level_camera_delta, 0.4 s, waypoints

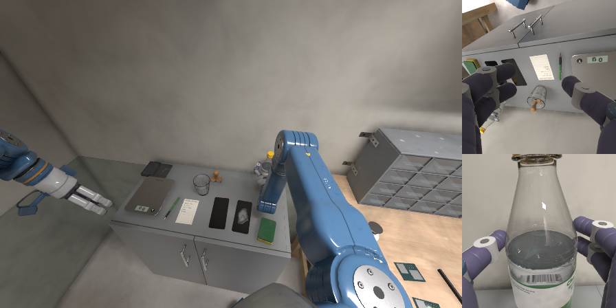R 195 616 636, 18 0 98, 98 0 -18, 66, tips 0 -41 146, 12 43 147, -12 43 147. L -372 432 282, 37 92 11, -84 28 47, 47, tips 0 33 145, 12 -32 147, -12 -32 147. Camera 743, 1 65 76, 100 -1 0

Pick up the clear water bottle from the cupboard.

R509519531500500500486t500506500i500490500m500490500 L499500500500500500501t500500500i500500500m500500500
